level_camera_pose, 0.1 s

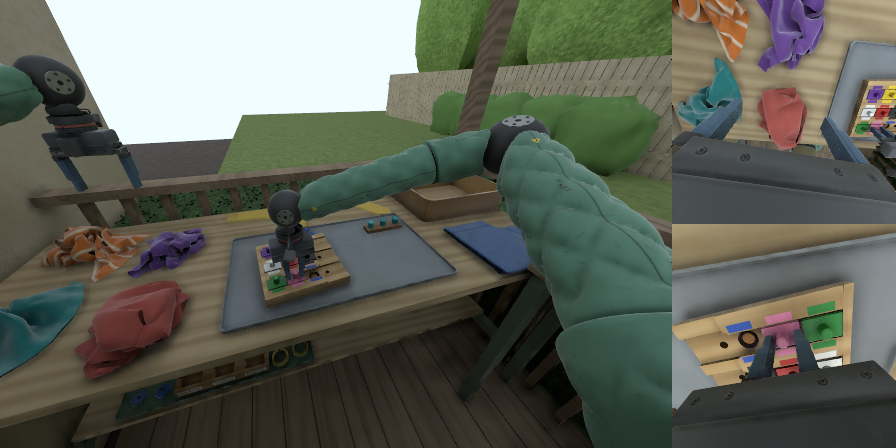R -116 458 468, 0 100 0, -92 0 -38, 27. L -551 207 513, 0 100 0, 99 0 16, 110. Camera 1314, 0 53 85, 100 0 0
R471614367500600500408500462027 L362552378500600500599500516110

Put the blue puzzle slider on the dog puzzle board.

R471612367500600500408500462027
